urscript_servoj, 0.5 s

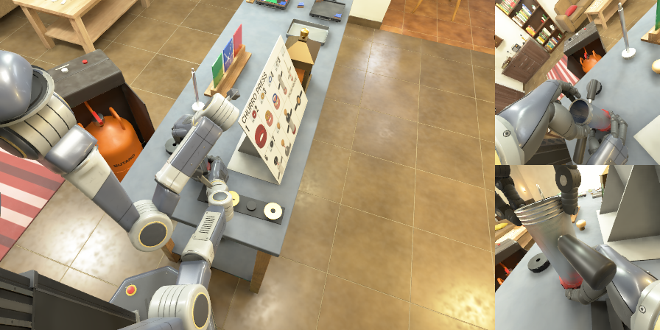R joints -39 40 -38 27 106 -24 -30, 351 340 19, -48 61 -63, 77 64 4, 60, tips 15 12 124, 23 87 127, 6 86 125, -10 43 56, -22 42 51. L joints -41 34 65 101 -74 -112 81, 347 348 164, 0 0 -100, 65 -76 0, 61, tips 15 -8 124, 24 -85 126, 6 -85 125, -10 -40 66, -21 -39 60. Torso joints 713. Base. Camera 309 -202 874, 19 50 -84, 95 -31 3
servoj([-0.6875, 0.6970, -0.6614, 0.4760, 1.8438, -0.4179, -0.5228]) # right
rq_move(97) # right
set_thumb([0.015, 0.012, 0.124]) # right
set_index([0.023, 0.087, 0.127]) # right
set_middle([0.006, 0.086, 0.125]) # right
set_ring([-0.010, 0.043, 0.056]) # right
set_little([-0.022, 0.042, 0.051]) # right
servoj([-0.7150, 0.5944, 1.1347, 1.7592, -1.2852, -1.9541, 1.4091]) # left
rq_move(92) # left
set_thumb([0.015, -0.008, 0.124]) # left
set_index([0.024, -0.085, 0.126]) # left
set_middle([0.006, -0.085, 0.125]) # left
set_ring([-0.010, -0.040, 0.066]) # left
set_little([-0.021, -0.039, 0.060]) # left
set_torso([0.713])
set_base([0.000, 0.000, 0.0000])

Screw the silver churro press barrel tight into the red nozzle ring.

servoj([-0.6879, 0.6978, -0.6612, 0.4744, 1.8444, -0.4192, -0.5214]) # right
rq_move(137) # right
set_thumb([0.017, 0.049, 0.115]) # right
set_index([0.022, 0.079, 0.128]) # right
set_middle([0.006, 0.058, 0.117]) # right
set_ring([-0.011, 0.042, 0.056]) # right
set_little([-0.021, 0.041, 0.052]) # right
servoj([-0.7366, 0.5980, 1.1586, 1.7709, -1.2898, -1.9342, 1.3836]) # left
rq_move(119) # left
set_thumb([0.015, -0.009, 0.124]) # left
set_index([0.024, -0.075, 0.126]) # left
set_middle([0.006, -0.075, 0.125]) # left
set_little([-0.021, -0.039, 0.059]) # left
set_base([0.000, 0.000, 0.0002])
